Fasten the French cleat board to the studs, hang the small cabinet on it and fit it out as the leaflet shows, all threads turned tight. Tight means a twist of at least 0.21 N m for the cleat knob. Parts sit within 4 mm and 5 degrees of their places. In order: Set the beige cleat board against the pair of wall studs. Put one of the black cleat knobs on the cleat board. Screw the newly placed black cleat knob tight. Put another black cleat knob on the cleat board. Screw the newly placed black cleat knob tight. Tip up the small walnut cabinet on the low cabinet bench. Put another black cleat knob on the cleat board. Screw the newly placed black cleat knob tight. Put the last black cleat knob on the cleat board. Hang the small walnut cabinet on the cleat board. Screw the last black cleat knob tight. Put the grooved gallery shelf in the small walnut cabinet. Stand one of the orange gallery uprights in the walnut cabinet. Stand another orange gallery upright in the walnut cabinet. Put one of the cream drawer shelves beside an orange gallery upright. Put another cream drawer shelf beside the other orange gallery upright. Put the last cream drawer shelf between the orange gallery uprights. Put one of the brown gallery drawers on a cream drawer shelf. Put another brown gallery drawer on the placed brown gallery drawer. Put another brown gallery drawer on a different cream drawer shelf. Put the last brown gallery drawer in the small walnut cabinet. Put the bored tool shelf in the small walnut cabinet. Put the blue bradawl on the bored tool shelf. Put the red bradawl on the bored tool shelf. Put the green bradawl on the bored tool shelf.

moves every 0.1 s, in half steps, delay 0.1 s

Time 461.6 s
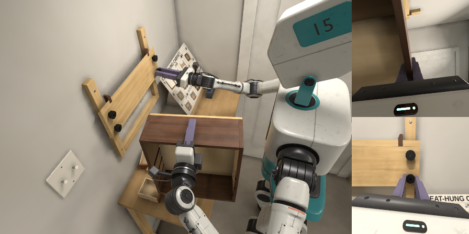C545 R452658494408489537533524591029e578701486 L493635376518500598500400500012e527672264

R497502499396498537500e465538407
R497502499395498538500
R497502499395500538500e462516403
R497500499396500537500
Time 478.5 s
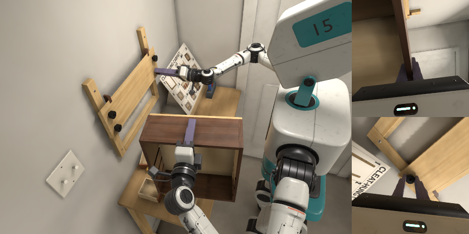C545 R451658494406500535480418446029e580655508 L493635376518500598500400500012e527672264

R502500499401498537500
R502500499401498537500e502548492
R502500499401500537500
R502500499401500537500
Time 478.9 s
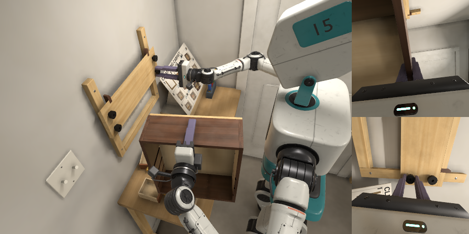C545 R451658494406500534506402517029e580666507 L493635376518500598500400501012e527673264

R502500499401500537500
R502502499401500537500e497556476
R502502499401500537500
R502502499401500537500
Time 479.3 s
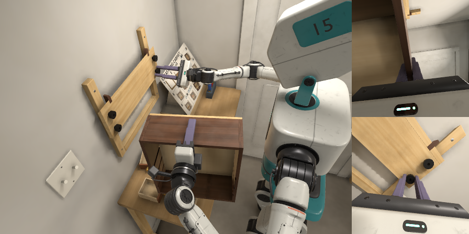C545 R451658494406500534529445578029e580678503 L493635376518500598500400500012e527672264

R502502499399500538500
R502502499399500538500e489560455
R501502497401500537500
R501502497402500536500
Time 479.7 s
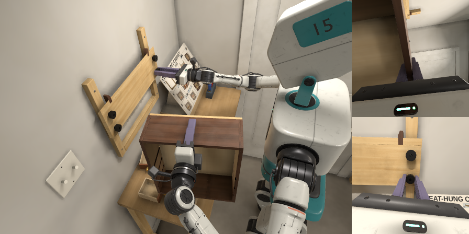C545 R451658495406499534533522592029e578692494 L493635376518500598500400501012e527673264

R501502497401500537500
R501502497400500535500e479550426
R501502497400500535500
R501500497400498535500
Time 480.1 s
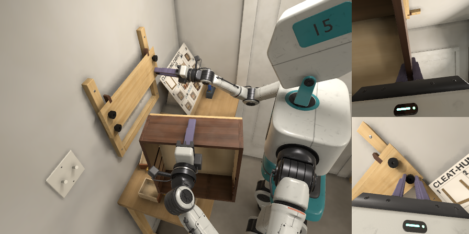C545 R451658495406499535518585550029e574703480 L493635376518500598500400500012e527673264

R501500497401498537500e474528411
R501500497401500537500
R501500497401500537500
R501500497401500537500e468500405
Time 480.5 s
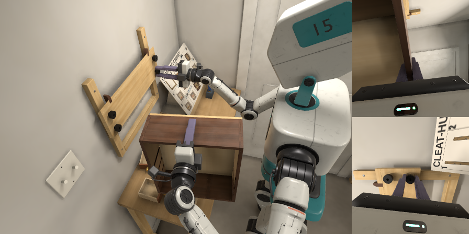C545 R451658495406500534491597477029e568710460 L493635376518500598500400500012e527673264

R501500497401500537500e479494435
R501500497401500537500e486494457
R501500497406500534500e489494467
R501500497441500522500
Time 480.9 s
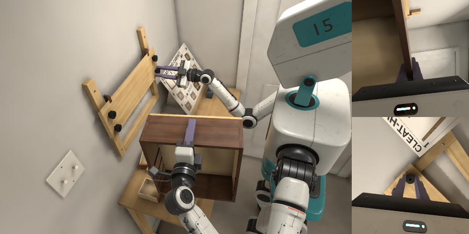C545 R451658495406500535472559424029e563709445 L493635376518500598500400500012e527673264

hold
hold
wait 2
R501500497500500500515
R501500497500500500513
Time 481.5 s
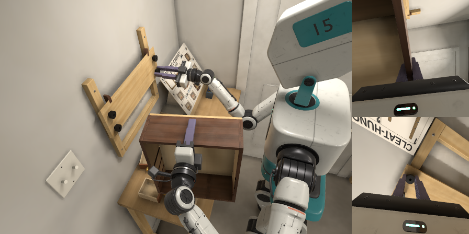C545 R451658495406500534468533412029e562709442 L493635376518500598500400500012e527673264

hold
hold
R501494497525500492500e509504530
R502494499564500478500
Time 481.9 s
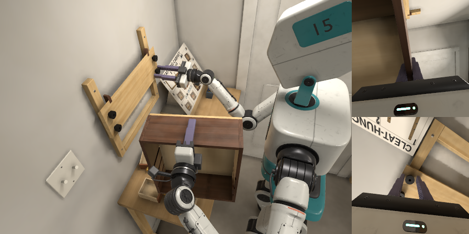C545 R451659494406500534468535412042e562709442 L493635376518500598500400500012e527673264

R501498502591500468500
R501498502599498463500e532500600
R502498499599498463500
R502500499598500464500e531480598
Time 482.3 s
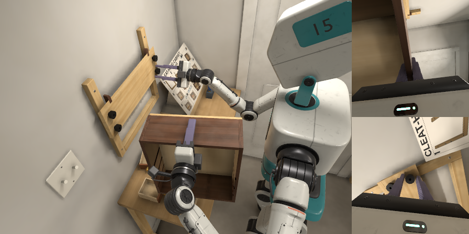C545 R451658495406500535480583447042e568710459 L493635376518500598500400501012e527673264

R502498499598500464500
R503500501599498463500
R503498501599498463500e526454585
R503498501598500464500
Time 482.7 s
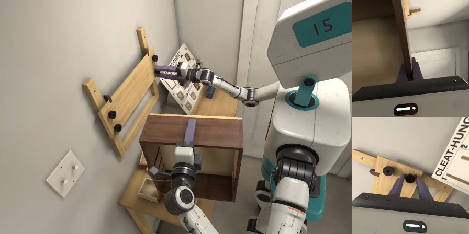C545 R451659494406500535510595529042e574704478 L493635376518500598500400501012e527672264

R503498501598500464500e519442570
R502500499598498464500
R503498501598498464500
R502498499599500463500e510436548
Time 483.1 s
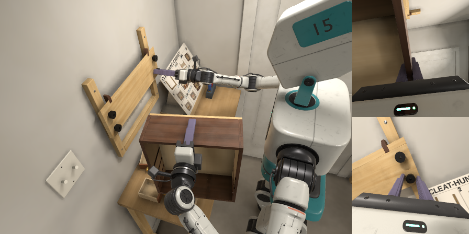C545 R451659494406499534530545584042e578692493 L493635376518500598500400500012e527673264

R502498499599500463500
R501498502598500464500
R501500502598500464500e506442529
R502500499599500463500
